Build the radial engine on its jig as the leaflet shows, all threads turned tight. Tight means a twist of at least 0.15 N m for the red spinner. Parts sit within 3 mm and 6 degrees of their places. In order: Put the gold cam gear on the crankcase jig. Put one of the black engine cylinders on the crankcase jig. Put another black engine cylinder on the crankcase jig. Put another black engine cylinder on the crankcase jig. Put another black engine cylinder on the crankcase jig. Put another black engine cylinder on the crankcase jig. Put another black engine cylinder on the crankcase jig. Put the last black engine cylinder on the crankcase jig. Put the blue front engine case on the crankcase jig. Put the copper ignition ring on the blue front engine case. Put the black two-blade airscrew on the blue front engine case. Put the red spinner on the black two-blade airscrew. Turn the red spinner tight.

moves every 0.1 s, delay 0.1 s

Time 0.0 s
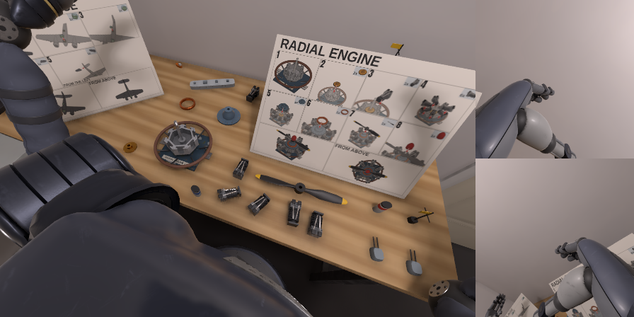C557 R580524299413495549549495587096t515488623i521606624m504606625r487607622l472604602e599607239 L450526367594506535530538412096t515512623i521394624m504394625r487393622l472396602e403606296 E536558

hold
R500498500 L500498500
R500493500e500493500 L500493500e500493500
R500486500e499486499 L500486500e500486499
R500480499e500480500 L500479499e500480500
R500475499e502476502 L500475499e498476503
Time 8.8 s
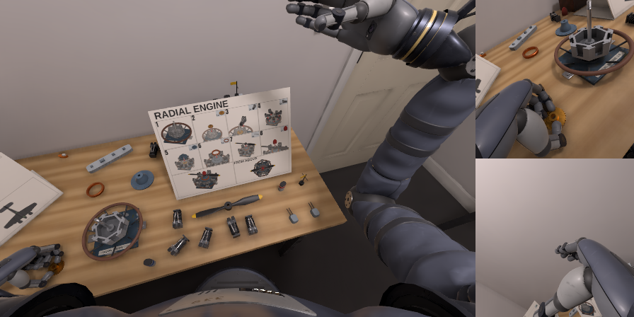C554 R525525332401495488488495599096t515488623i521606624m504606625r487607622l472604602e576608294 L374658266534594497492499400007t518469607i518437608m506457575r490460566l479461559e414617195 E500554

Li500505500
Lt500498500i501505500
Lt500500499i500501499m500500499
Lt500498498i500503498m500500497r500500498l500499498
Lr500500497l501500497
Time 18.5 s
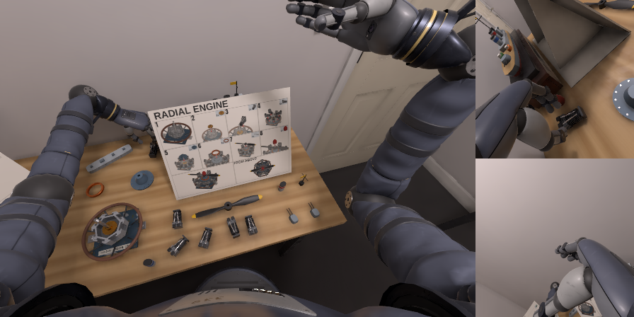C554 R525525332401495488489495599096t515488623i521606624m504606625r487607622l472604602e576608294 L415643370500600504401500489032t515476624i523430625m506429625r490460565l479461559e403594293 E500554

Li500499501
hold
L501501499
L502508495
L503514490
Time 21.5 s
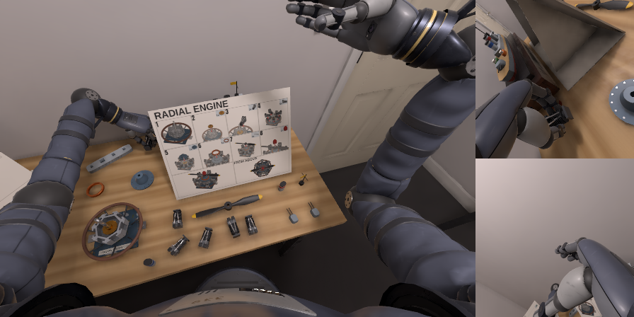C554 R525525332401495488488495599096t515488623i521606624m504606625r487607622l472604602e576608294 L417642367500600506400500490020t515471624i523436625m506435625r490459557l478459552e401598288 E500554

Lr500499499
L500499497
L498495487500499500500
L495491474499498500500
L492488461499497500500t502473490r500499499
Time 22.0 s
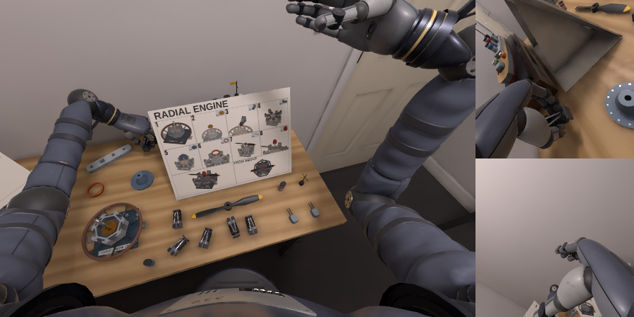C554 R525525332401495488488495599096t515488623i521606624m504606625r487607622l472604602e576608294 L416640361499600505401500489020t515471624i524436625m507435625r490458556l478458551e397600282 E500554

L490486453499496500500
L490486450499496500500
L490487449498496500500
L490490448498496500500
L490493448498496500500
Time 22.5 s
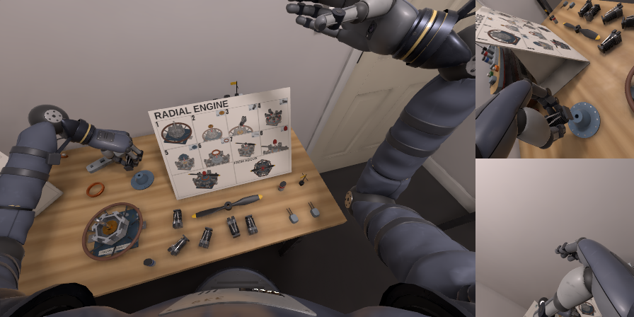C554 R525525332401495488488495599096t515488623i521606624m504606625r487607622l472604602e576608294 L411633334498600503402499481020t515471624i524436625m507435625r490457556l478458551e383603256 E500554

L489496447498496500500
L489499448498496500500
L490502452498496500500
L492506459498497500500e503502458
L495512474
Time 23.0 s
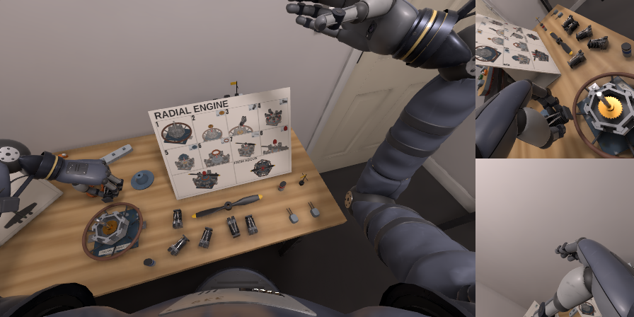C554 R525525332401495488488495599096t515488623i521606624m504606625r487607622l472604602e576608294 L405633307498600501403498474020t515471624i524436625m507435625r490457556l478458551e378600228 E500554

L497516488499499500500
L498511497
hold
hold
hold
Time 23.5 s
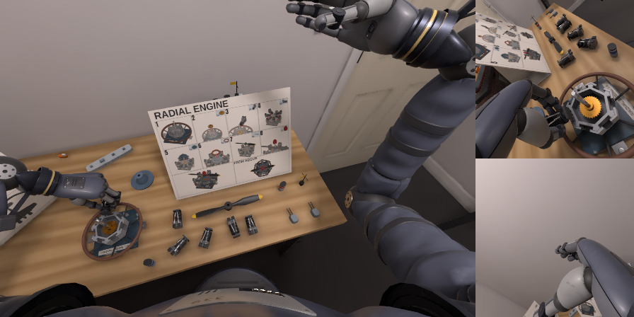C554 R525525332401495488488495599096t515488623i521606624m504606625r487607622l472604602e576608294 L405637304498600500404498474020t515471624i524436625m507435625r490457556l478458551e380602224 E500554

L500501499502500500500
L500503499505500501500
L500504499
L500505499t504473489
L500506500
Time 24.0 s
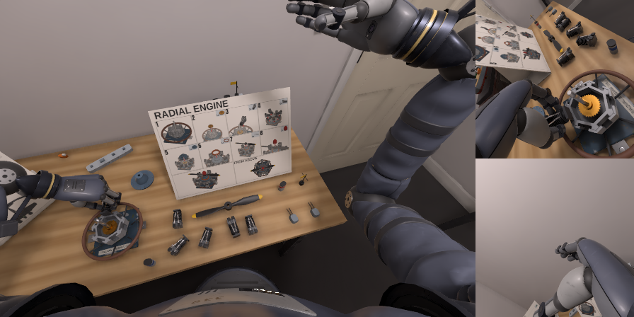C554 R525525332401495488488495599096t515488623i521606624m504606625r487607622l472604602e576608294 L404639304497600505404498473020t515471624i524436625m507435625r490457556l478458551e381603222 E500554

L500506500
L500504500t504472489i498514495m499513495
Lt504471488i498515494m499514494
Lt504470488m498515494
hold
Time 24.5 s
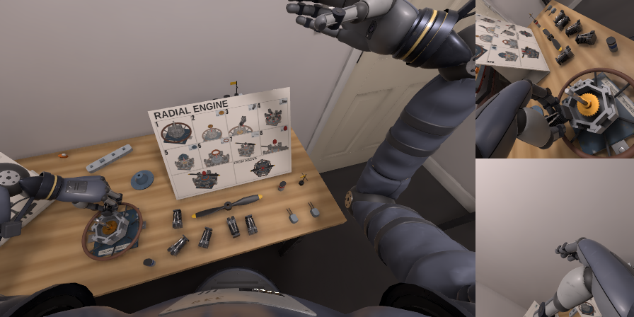C554 R525525332401495488488495599096t515488623i521606624m504606625r487607622l472604602e576608294 L404640304497600505404498473020t515470624i524436625m507435625r490457556l478458551e381603222 E500554

Lt504468486i497516494m499516493
L500498499t504467486i497517494
L500494499
L500492500t504466485m498517493
L500492500t504467486m498516493
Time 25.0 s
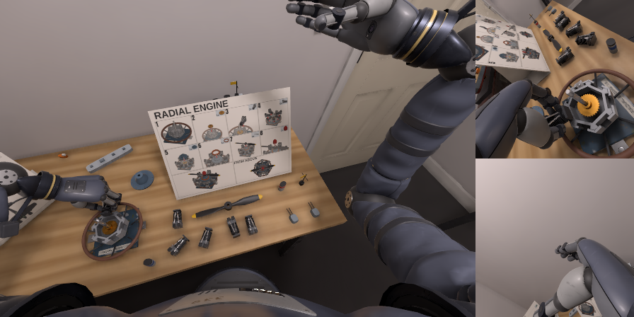C554 R525525332401495488488495599096t515488623i521606624m504606625r487607622l472604602e576608294 L405638304497600504404498473020t515470624i524436625m507435625r490457556l478458551e381603222 E500554

L500494500
hold
Lt504468487m500515494
hold
L500500500501500500500t503469488i498516495
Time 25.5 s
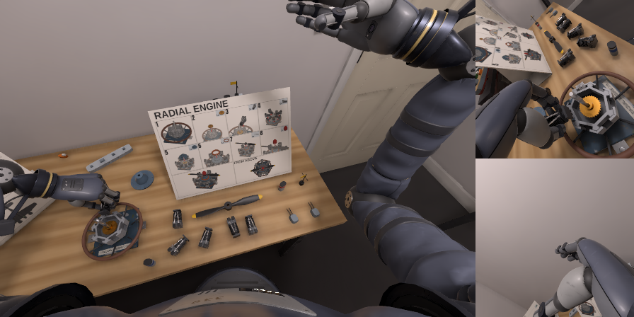C554 R525525332401495488488495599096t515488623i521606624m504606625r487607622l472604602e576608294 L404637304497600505404498473020t515471624i523436625m507436625r490457556l478458551e381603222 E500554

L500501500503500500500
L500503500504500501500
L500503500505500501500t503471488i498515495m499514494
L500503499505500501500t503472489i498514495m499513494
L500504500t503473490i498513495m499512495
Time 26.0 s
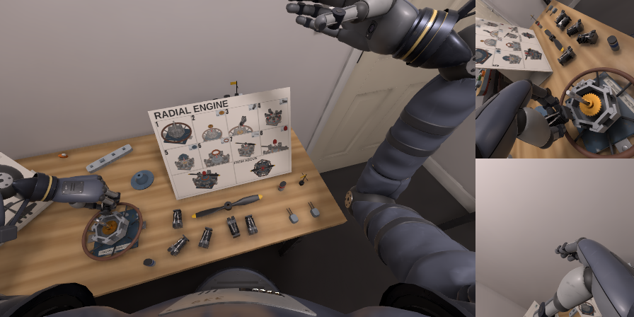C554 R525525332401495488488495599096t515488623i521606624m504606625r487607622l472604602e576608294 L404638304495599512404499473020t515471624i524436625m507435625r490457556l478458551e383604219 E500554

L500505500501500500500t503474490
L500506500
L500506500t503473490
Lt503472489i498514495m499513494
L500502499t503470488i498515495m499514494
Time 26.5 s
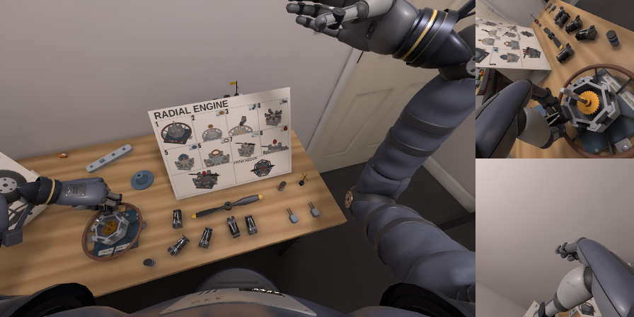C554 R525525332401495488488495599096t515488623i521606624m504606625r487607622l472604602e576608294 L404641304495599513404499473020t515471624i524436625m506435625r490457556l478458551e384605218 E500554

Li498516495
Lt503469487
hold
L500505499
L501510499t503471488
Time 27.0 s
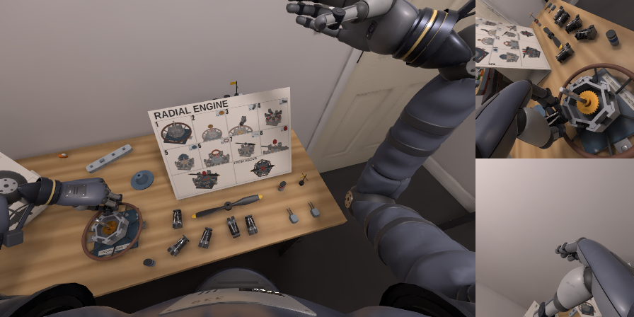C554 R525525332401495488488495599096t515488623i521606624m504606625r487607622l472604602e576608294 L404642304495599513404499473020t515470624i524436625m506436625r490457556l478458551e384605218 E500554

L500510499
L500507499t502478492i498511496m500510496
L500504499t500492498i499504499m500504499
Lt500501500i500499500m500499500
Lt500502500i500498500m500498500
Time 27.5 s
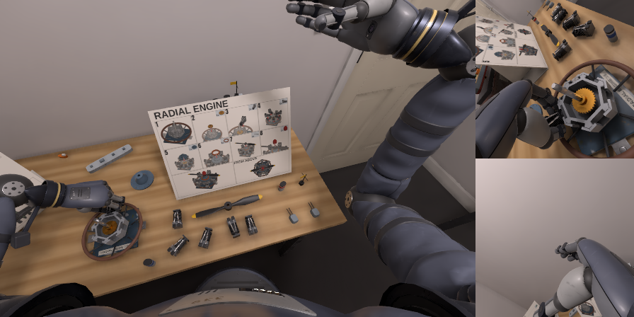C554 R525525332401495488488495599096t515488623i521606624m504606625r487607622l472604602e576608294 L404645304495599513404499473022t515472624i523435625m506434626r490457556l478458551e385606217 E500554

Lt500503500i500497500m500497500
Lt500503500i500497500m500497500
hold
Lm500500499
L500499500
L500492500
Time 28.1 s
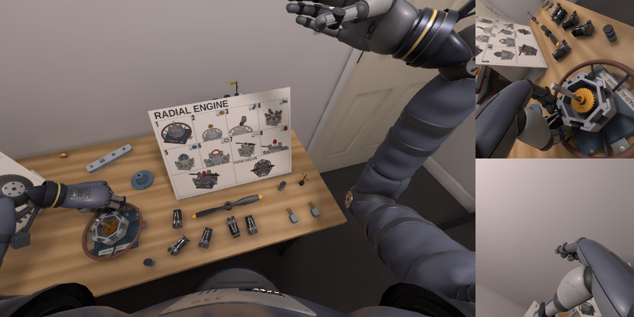C554 R525525332401495488488495599096t515488623i521606624m504606625r487607622l472604602e576608294 L404645304495599513404499473029t515475624i524432625m506431625r490457556l478458551e385606217 E500554

L500485500
L500481500r500500501
L500481500r500502502l500501501
L501488500r500501503l501503503
L500496500m500499501r500502507l501502505
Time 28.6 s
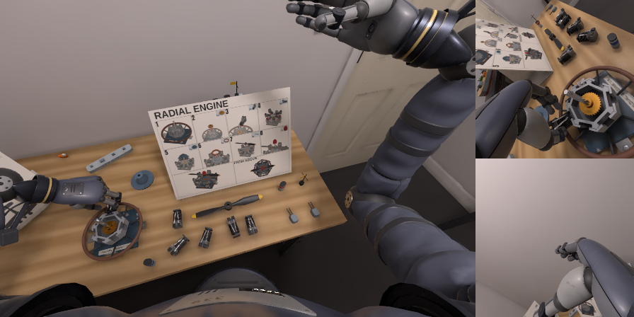C554 R525525332401495488488495599096t515488623i521606624m504606625r487607622l472604602e576608294 L404637304495599513404499473029t515475624i524431625m506432625r490459557l478459552e383604218 E500554

Ll500501503
Lr500501503l500500502
L501498500t500502500i500498500m500498500r500500502l500500502
L502485501r500500502
L506470503500501500500
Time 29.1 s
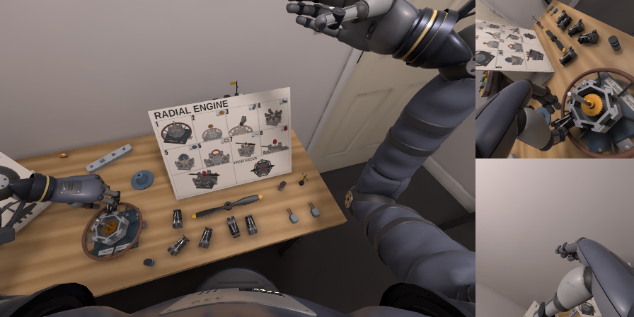C554 R525525332401495488488495599096t515488623i521606624m504606625r487607622l472604602e576608294 L405635304496599513404499473031t515476624i524431625m506430626r490460563l478461556e382603219 E500554

L522465509500504500500r500500502l500500502
L538467515500507500500
L547471519501509500500
L550474521501509499500l501500501e493491548
L551476521501509499500e501497554
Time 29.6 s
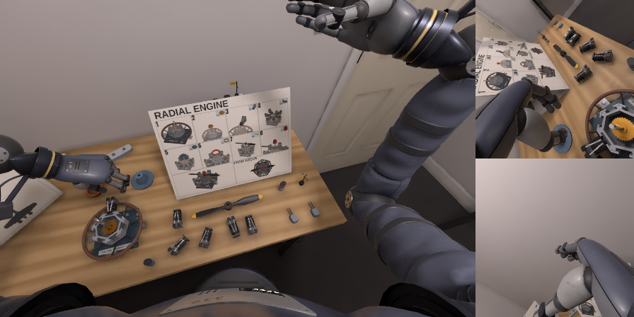C554 R525525332401495488489495599096t515488623i521606624m504606625r487607622l472604602e576608294 L422618311496599514401499484033t515477624i524430625m506429625r490460566l478461559e375597238 E500554

L552477521501510499500e511503559
L553479522501510499500e521508561
L553481522501510499500e529510561
L554484522500510499500
L555487522500510499500
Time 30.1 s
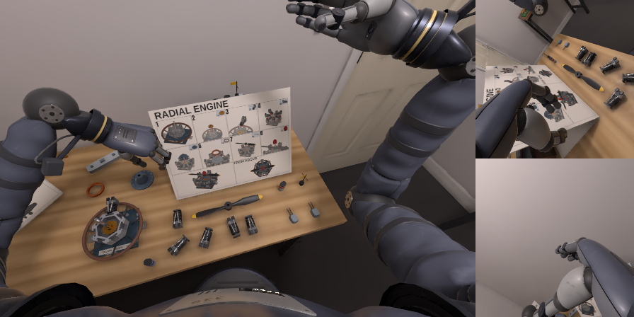C554 R525525332401495488489495599096t515488623i521606624m504606625r487607622l472604602e576608294 L450606323499599515400499503033t515477624i524429625m506429625r490460566l479461559e387600271 E500554

L555490523501510499500
L555493522502510499500
L555496522501510499500
L555499522501510499500
L555502523501510499500
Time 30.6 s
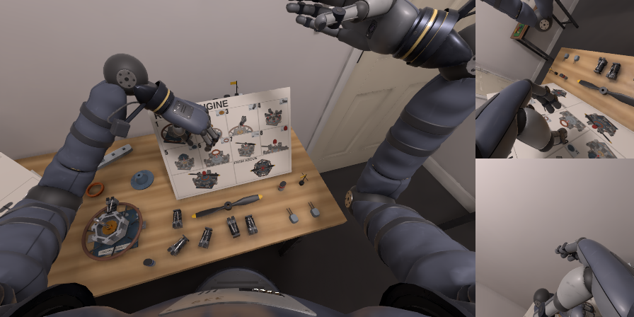C554 R525525332401495488489495599096t515488623i521606624m504606625r487607622l472604602e576608294 L483603337503599515403500524033t515477624i524430625m506429625r490460566l479461559e411598295 E500554

L555504523501510499500
L554504522501510499500
L552505520502510499500e540483520
L541507517502508499500e530484515
L528508512501505499500e522491508
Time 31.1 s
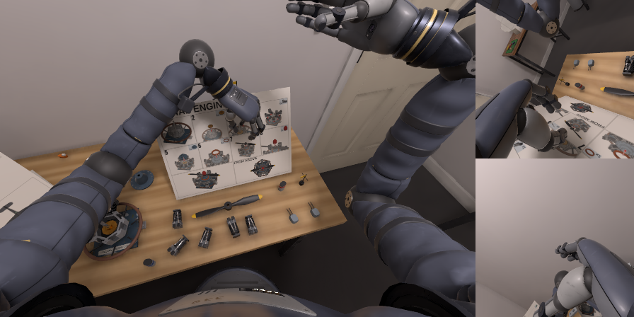C554 R525525332401495488489495599096t515488623i521606624m504606625r487607622l472604602e576608294 L510605347506599515408499540033t515477624i524429625m506429625r490460566l479461559e434591308 E500554

L514506507e511497503
Le502500500
hold
hold
hold
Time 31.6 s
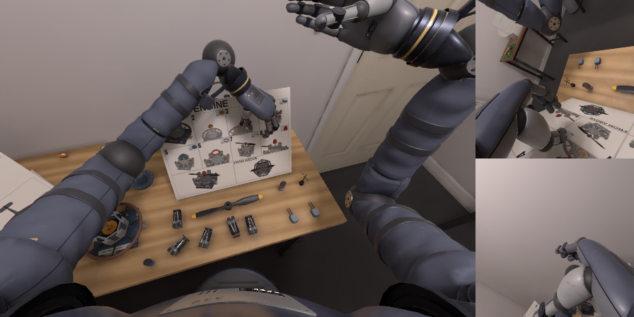C554 R525525332401495488488495599096t515488623i521606624m504606625r487607622l472604602e576608294 L515607350507599516410500543033t515477624i524429625m506429625r490460566l479461559e437590309 E500554

B500500496
B500500488
B500500479
L501500499 B500500471
R502500499 L502500499 B500500463
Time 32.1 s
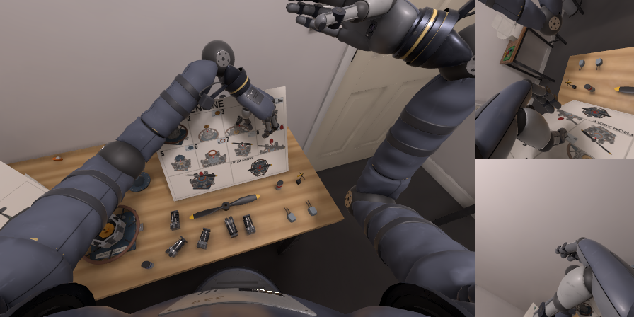C554 R525525332401495488488495599096t515488623i521606624m504606625r487607622l472604602e577608293 L515607350507598516410500543033t515477624i524429625m506429625r490460566l479461559e439590310 E500554

B499500455
B499500449
R501500499 B500500443
B500500437
L501500500 B499500431
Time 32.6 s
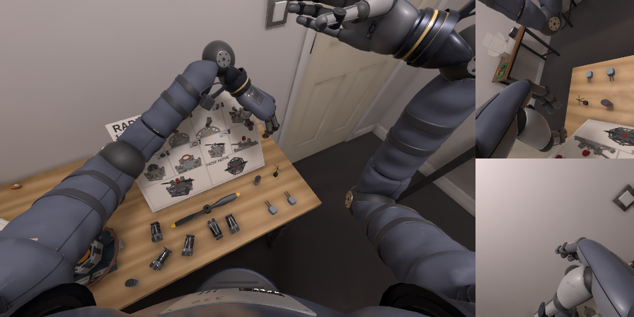C554 R525525332401495488488495599096t515488623i521606624m504606625r487607622l472604602e578608292 L515607350507598516410500543033t515477624i524429625m506429625r490460566l479461559e440590310 E500554

B499500427
R501499499 B499500424
B500500422
B500500420
R500500500 L500500500 B499500418
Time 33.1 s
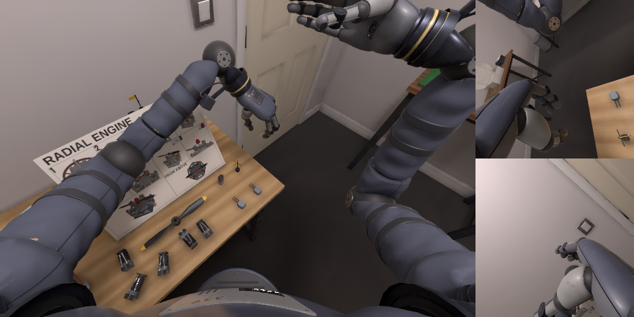C554 R525525332401495488488495599096t515488623i521606624m504606625r487607622l472604602e578608292 L515607350507598516410500543033t515477624i524429625m506429625r490460566l479461559e440590311 E500554

B499500418
B499500419
B499500421
B500500424
B500500427
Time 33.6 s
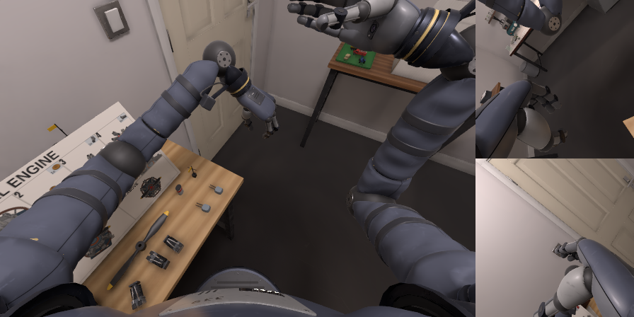C554 R526525332401495488488495599096t515488623i521606624m504606625r487607622l472604602e578608292 L516607350507599516410500543033t515477624i524429625m506429625r490460566l479461559e440590311 E500554

R499500500 B499500431
B499500437
B500500443
B500500449
R498500501 L498500501 B500500455
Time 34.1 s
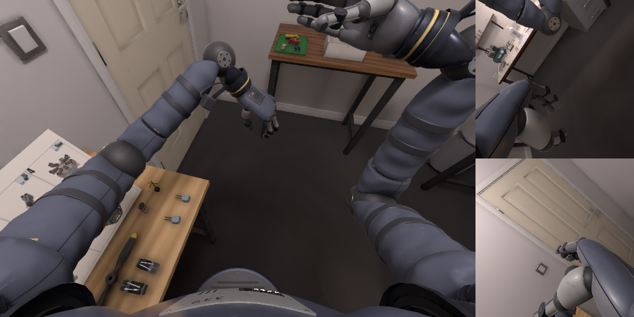C554 R525525332401495488488495599096t515488623i521606624m504606625r487607622l472604602e577608293 L515607350507598516410500543033t515477624i524429625m506429625r490460566l479461559e439590310 E500554

B500500463
B499500471
B499500479
B500500487
R498500500 L498500500 B499500494
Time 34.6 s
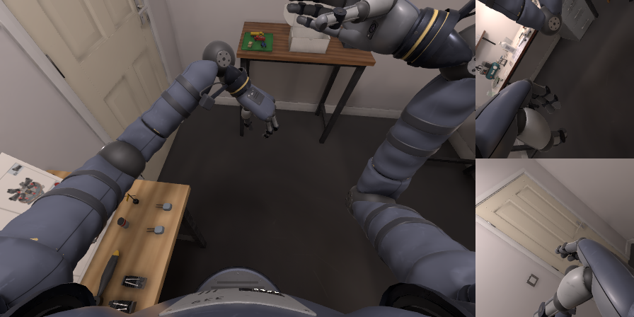C554 R525525332401495488489495599096t515488623i521606624m504606625r487607622l472604602e576608294 L515607350507598516410500543033t515477624i524429625m506429625r490460566l479461559e437590309 E500554

B490500489
B476501474
L502498495 B461502458
R505497489 B451502448
L504496491 B447503445
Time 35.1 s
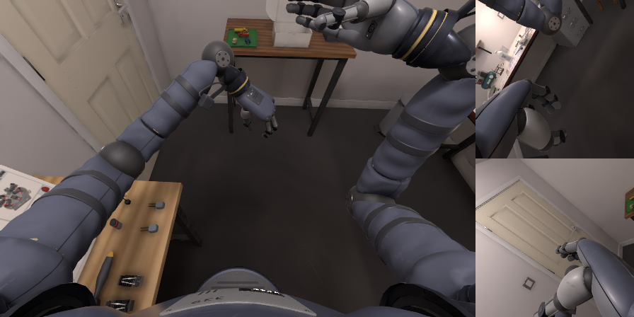C554 R525526331401495488488496599096t515488623i521606624m504606625r487607622l472604602e578608286 L515607349507599515410500543033t515477624i524429625m506429625r490460566l479461559e439590304 E500554

B450502446
B458502456
B471501470
L497503506 B487500488
R498501505 L497502504 B496500503
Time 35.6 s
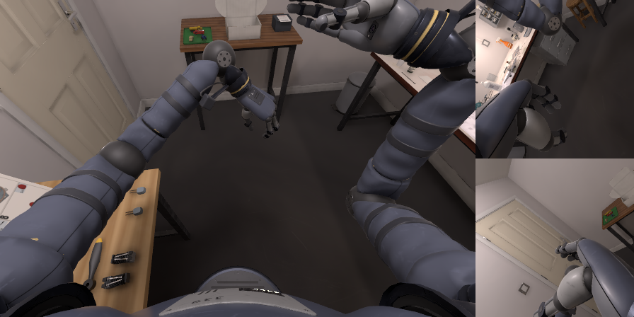C553 R525525332401495488489495599096t515488623i521606624m504606625r487607622l472604602e576608295 L515606350507598516410499543033t515477624i524429625m506429625r490460566l479461559e437590310 E500554

B496500512
B492500520
L500498497 B488500528
R499498496 L500498496 B484500536
L499499498 B481499544
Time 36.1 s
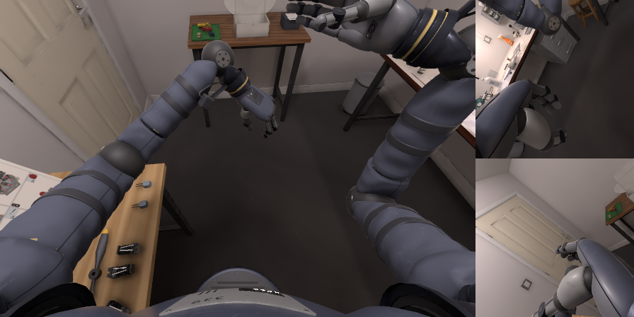C554 R525525332401495488488495599096t515488623i521606624m504606625r487607622l472604602e576608294 L515607350507598516410500543033t515477624i524429625m506429625r490460566l479461559e437590309 E500554

R498500500 B478499551
B475499557
L499499499 B472499562
B470498569
B468498574
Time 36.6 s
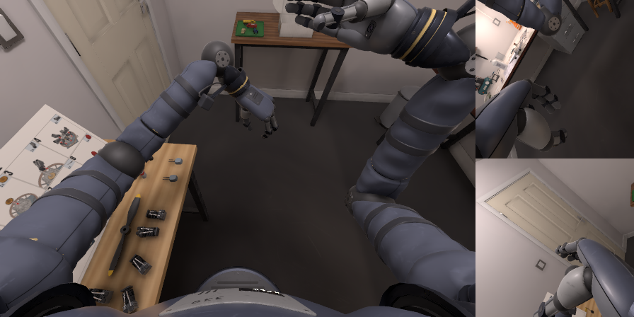C554 R525525332401495488488495599096t515488623i521606624m504606625r487607622l472604602e574608294 L515607350507599516410500543033t515477624i524429625m506429625r490460566l479461559e434590305 E500554

B466498576
B465497579
B464497582
B464497581
B464497581
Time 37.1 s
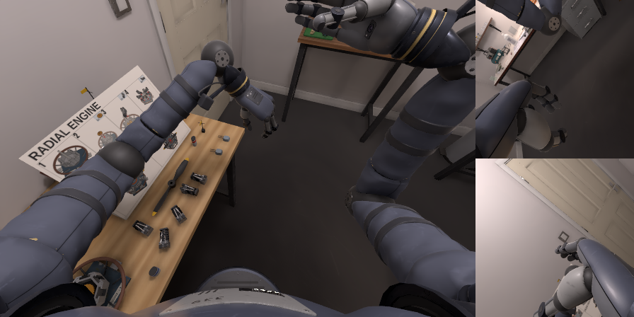C554 R525525332401495488488495599096t515488623i521606624m504606625r487607622l472604602e574608294 L515607350507598516410500543033t515477624i524429625m506429625r490460566l479461559e434590304 E500554

L500500500 B464497581
R500500500 B464497579
B466497576
B468497572
L501500500 B469498567
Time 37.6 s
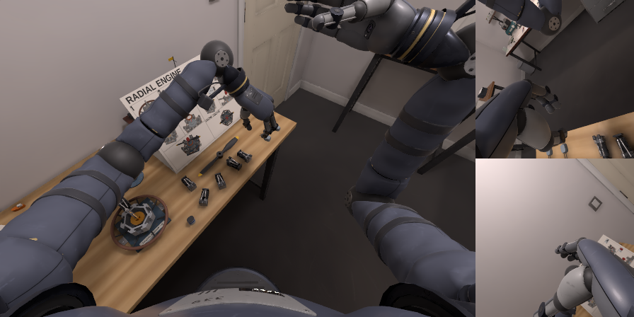C554 R524525332401495488488495599096t515488623i521606624m504606625r487607622l472604602e574608294 L514607350507598516410500543033t515477624i524429625m506429625r490460566l479461559e435590305 E500554

B471498562
B474498558
R502500500 L501500500 B477498552
B480499544
B483499536
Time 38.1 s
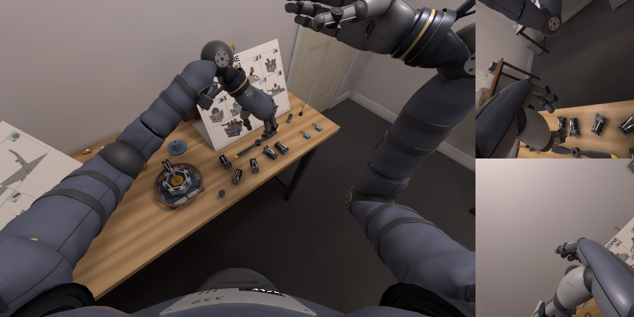C554 R525525332401495488488495599096t515488623i521606624m504606625r487607622l472604602e575608294 L515607350507598516410500543033t515477624i524429625m506429625r490460566l479461559e436590307 E500554

L502500500 B487499530
R502500500 L502500500 B491499522
B494499514
L501501501
hold
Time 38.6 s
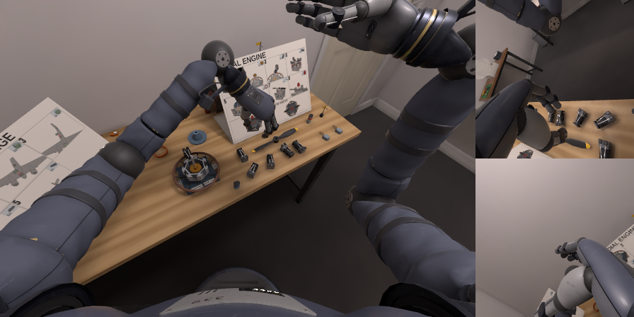C554 R525525332401495488488495599096t515488623i521606624m504606625r487607622l472604602e576608294 L515607350507598516410500543033t515477624i524429625m506429625r490460566l479461559e437590309 E500554

hold
R501500500
hold
hold
L500514500 B500500500
